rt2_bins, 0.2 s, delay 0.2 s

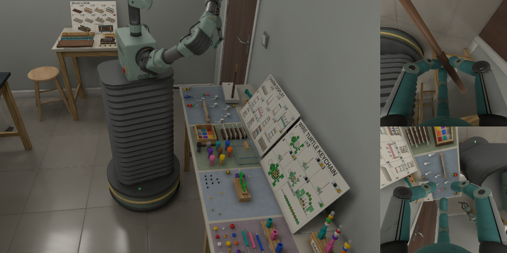R 338 -297 1281, 0 0 -100, -57 82 0, 31, tips 0 -24 146, 21 12 146, -20 12 147. L 360 420 638, 19 -23 -95, 83 56 3, 13, tips 0 20 147, 9 -7 144, -9 -8 144. Base. Camera -323 -1604 1867, 31 73 -61, 93 -37 3

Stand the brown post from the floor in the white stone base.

0 128 128 128 128 128 128 199 128 128 128 128 128 128 128 128 128 137 125 147 127 113 104 255 128 128 128 128 128 128 128 128 128 128 128 128
